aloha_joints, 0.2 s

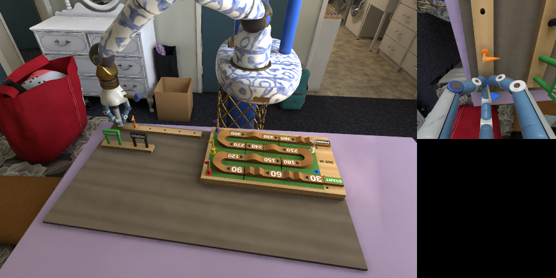R joints 42 61 -34 86 42 46 -55, 292 -476 40, 0 0 -100, 80 -60 0, 7, tips 0 -10 146, 11 6 146, -11 6 146. Torso joints 575. Base. Camera 1018 -97 594, -76 -5 -65, -7 100 0
[0.730, 1.059, -0.595, 1.501, 0.737, 0.811, -0.962, 0.05, 0.000, -0.010, 0.146, 0.011, 0.006, 0.146, -0.011, 0.006, 0.146, 0.575, 0.000, 0.000, 0.000]

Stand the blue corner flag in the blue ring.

[0.721, 1.031, -0.606, 1.512, 0.723, 0.829, -0.954, 0.00, 0.000, -0.003, 0.143, 0.003, 0.002, 0.141, -0.001, 0.000, 0.141, 0.575, 0.000, 0.000, 0.000]
